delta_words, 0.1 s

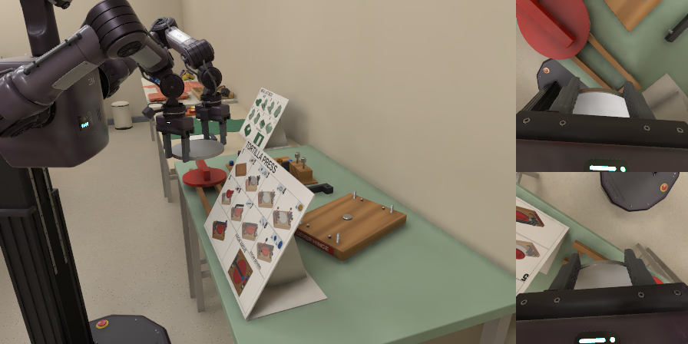R -251 366 1069, -2 100 -3, -83 0 55, 61. L -153 362 1217, 2 100 2, 84 0 -54, 60. Base. Camera 1396, -1 37 93, 100 2 0

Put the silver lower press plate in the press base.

R right 6 up 5 away 10 tipaway 2 tipright 1 close 1 L left 6 up 1 near 9 tipnear 2 cw 1 tipleft 1 close 1 B500500500
